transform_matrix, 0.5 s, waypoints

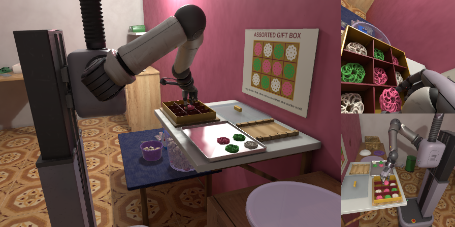R 403 145 51, 0 0 -100, 66 75 0, 24, tips 13 13 104, 13 64 105, 5 36 58, -8 35 51. Base. Camera 102 -879 382, 20 93 -32, 97 -22 -4
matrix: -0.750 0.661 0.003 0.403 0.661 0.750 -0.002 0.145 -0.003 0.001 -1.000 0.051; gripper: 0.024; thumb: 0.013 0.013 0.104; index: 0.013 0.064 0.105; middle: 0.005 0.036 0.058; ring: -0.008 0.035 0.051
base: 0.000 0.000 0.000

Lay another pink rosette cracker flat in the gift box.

matrix: -0.750 0.661 0.004 0.403 0.661 0.750 -0.002 0.144 -0.004 0.001 -1.000 0.035; gripper: 0.025; thumb: 0.013 0.012 0.104; index: 0.012 0.065 0.105; middle: 0.005 0.036 0.059
